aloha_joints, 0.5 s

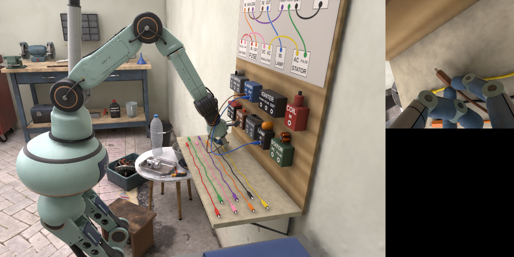R joints 2 38 104 -100 -24 -117, 582 74 30, 42 37 -83, -63 -54 -56, 17, tips 0 29 102, 8 6 145, -9 6 145. Torso joints 280. Base. Camera 329 -1035 547, 9 92 -37, 100 -9 1
[0.039, 0.671, 1.809, -1.748, -0.412, -2.036, 0.12, 0.000, 0.029, 0.102, 0.008, 0.006, 0.145, -0.009, 0.006, 0.145, 0.280, 0.000, 0.000, 0.000]

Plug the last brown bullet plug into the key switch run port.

[0.043, 0.626, 1.850, -1.758, -0.416, -2.028, 0.01, 0.000, 0.029, 0.102, 0.002, 0.006, 0.142, -0.001, 0.005, 0.141, 0.280, 0.000, 0.000, 0.000]
